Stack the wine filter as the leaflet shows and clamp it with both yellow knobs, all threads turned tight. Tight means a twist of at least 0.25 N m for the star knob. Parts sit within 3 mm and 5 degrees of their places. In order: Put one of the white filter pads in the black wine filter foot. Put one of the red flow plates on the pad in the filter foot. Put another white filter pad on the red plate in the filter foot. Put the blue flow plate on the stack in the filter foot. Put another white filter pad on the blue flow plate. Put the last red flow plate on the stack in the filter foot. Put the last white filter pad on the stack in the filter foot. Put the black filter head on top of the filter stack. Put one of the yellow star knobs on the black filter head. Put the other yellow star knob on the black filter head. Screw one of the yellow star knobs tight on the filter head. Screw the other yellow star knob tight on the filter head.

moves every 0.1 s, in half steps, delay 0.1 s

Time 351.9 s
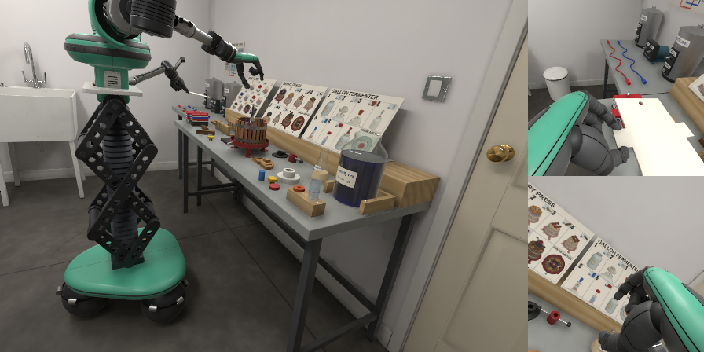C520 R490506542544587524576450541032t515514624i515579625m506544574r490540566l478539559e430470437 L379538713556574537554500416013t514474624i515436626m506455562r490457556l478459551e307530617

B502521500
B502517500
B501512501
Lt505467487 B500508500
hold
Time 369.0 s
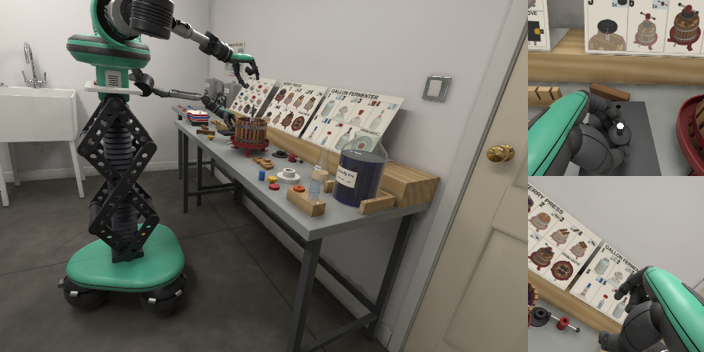C520 R487506549544587524576450541032t515514624i515579625m506544574r490540566l478539559e427470444 L459575653545579459433500426026t514473624i525433625m506431624r490458557l478459551e337528639

L416446539498478501500m499517493r499499499l500499499
L410452549499472503500e416494505
L409458557501468502500
L409464564501464502500
L411470569501462502500
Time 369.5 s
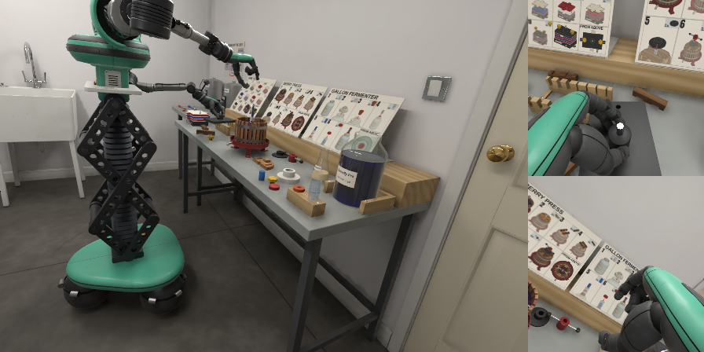C520 R487506549544587524576450541032t515514624i515579625m506544574r490540566l478539559e427470444 L433562669554580475458499409026t514473624i525433625m506432624r489458556l478458551e316528638

L412474573501460502500
L415476577499460503500
L415480578499460503500e464494486
L416482580501460502500e469494489
L417484582501460504500e477498488
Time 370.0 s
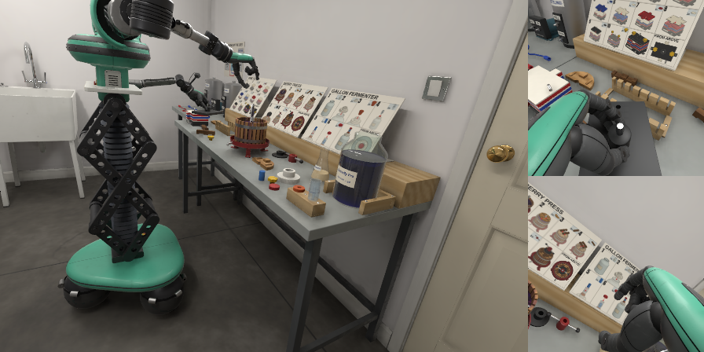C520 R487506549544587524576450541032t515514624i515579625m506544574r490540566l478539559e427470444 L413557689558581493490499400026t514473624i525433625m506432624r489458556l478458551e304526634

L418488582501460504500e488502487
L421488583501460502500t506465485i496520493r500499500e493502492
L422490585501458502500e499500496
L420494587501458504500e507502502
L422496587501460504500e513502507
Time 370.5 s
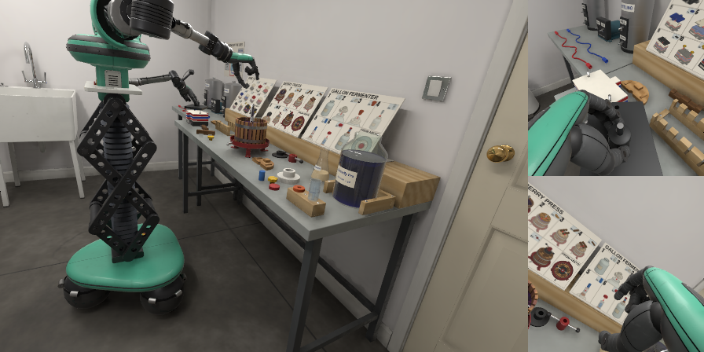C520 R487506549544587524576450541032t515514624i515579625m506544574r490540566l478539559e427470444 L392554712555582515527500404026t516473624i524432625m505432624r490457556l478458551e303527632

L425500588501460502500e518502511
L427502589501458502500e522500518
L430506586501460502500e528498523
L436510583501462502500e531496526
L447510571501468502500
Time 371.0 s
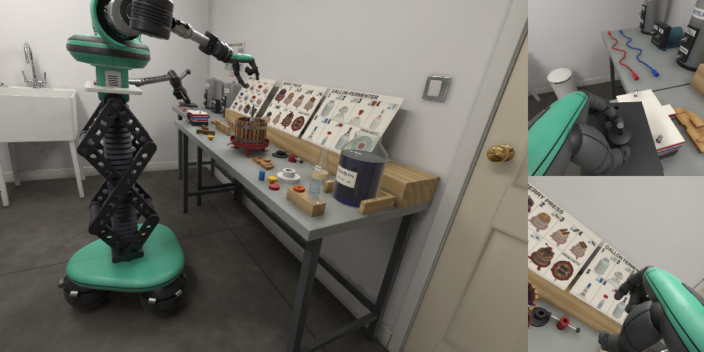C520 R487506549544587524576450541032t515514624i515579625m506544574r490540566l478539559e427470444 L373556736544583533559501419026t516473624i523432625m505432624r490457556l478458551e309526637

L457510557501474504500
L471506540501482502500
L481504527501488502500
L490502514
hold
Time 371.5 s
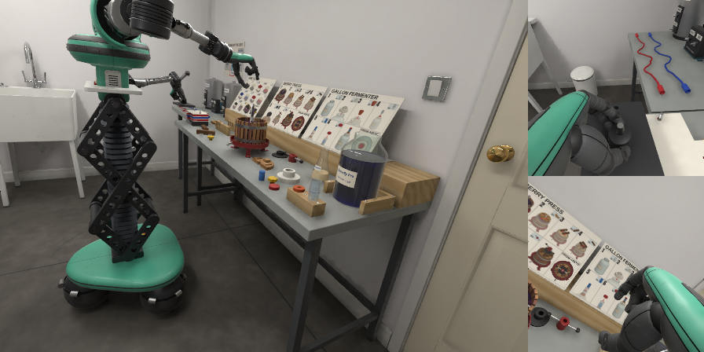C520 R487506549544587524576450541032t515514624i515579625m506544574r490540566l478539559e427470444 L365558747537584540570502429026t516473624i523432625m505432624r490457556l478458551e314525641

L500498500500498500500
hold
Lt503465485m500515494
L502498499
L513500507503504501500
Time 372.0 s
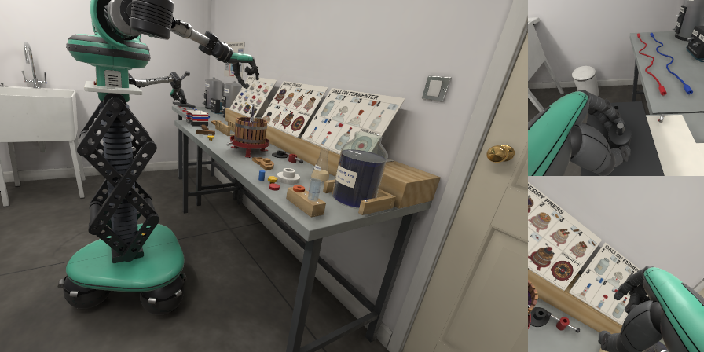C520 R487506549544587524576450541032t515514624i515579625m506544574r490540566l478539559e427470444 L365558747537584540571502430026t515473624i523432625m506432624r490457556l478458551e314525641

L528502515504506501500
L543504524504508501500
L556506531504508499500
L559506534505504496500
L556506531505500494500
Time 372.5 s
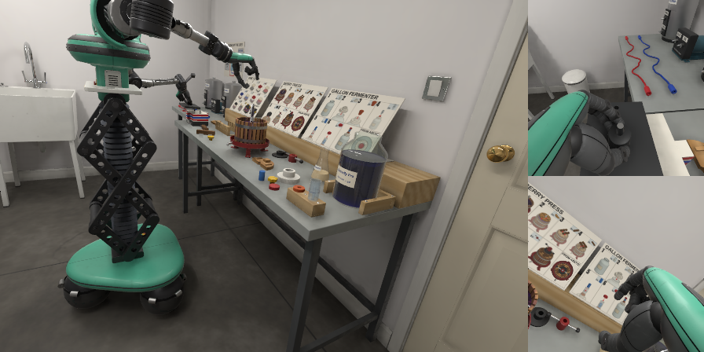C520 R487506549544587524576450541032t515514624i515579625m506544574r490540566l478539559e427470444 L377561754540582541567504426026t515473624i523432625m506432624r490457556l478458551e324523646

L547508523505500494500
L537510518
L523510512501500497500
L513506507
L505508503
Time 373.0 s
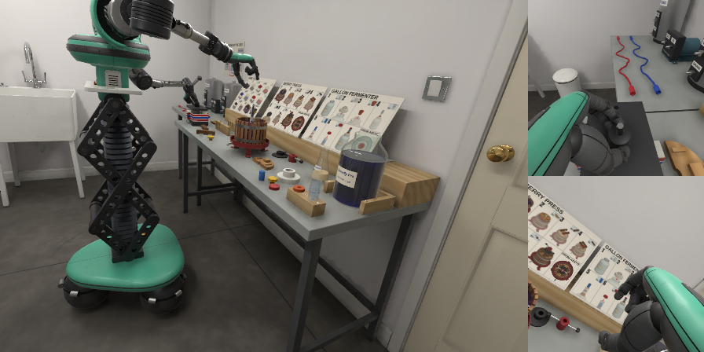C520 R487506549544587524576450541032t515514624i515579625m506544574r490540566l478539559e427470444 L386564759542580542567504426026t515473624i523432625m506432624r490457556l478458551e334521649

L502508499
L500504500
L498500501
L497498499e493496504
L497498497e492498502
